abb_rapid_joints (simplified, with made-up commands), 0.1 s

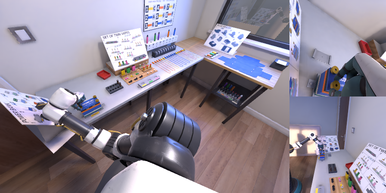R joints 27 -1 95 -28 -91 36, 537 -301 110, 1 -4 -100, 71 -70 3, 8, tips 15 30 124, 15 61 126, 7 45 64, -10 43 58, -22 41 52. Torso joints 348. Base. Head -69 47. Camera 38 -77 647, 22 -63 -74, -93 -36 3
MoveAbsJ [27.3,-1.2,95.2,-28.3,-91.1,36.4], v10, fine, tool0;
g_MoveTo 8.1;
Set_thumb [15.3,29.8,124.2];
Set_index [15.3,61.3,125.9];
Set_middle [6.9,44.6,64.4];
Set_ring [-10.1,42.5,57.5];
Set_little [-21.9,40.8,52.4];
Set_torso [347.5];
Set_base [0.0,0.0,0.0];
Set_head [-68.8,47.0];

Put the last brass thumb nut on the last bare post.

MoveAbsJ [26.9,-1.2,94.9,-28.2,-90.6,36.7], v20, fine, tool0;
g_MoveTo 0.0;
Set_thumb [16.1,37.3,123.2];
Set_index [16.3,53.2,124.0];
Set_middle [6.9,44.8,64.1];
Set_ring [-10.4,42.8,57.1];
Set_little [-21.5,40.7,52.5];
Set_base [-0.1,0.0,0.0];
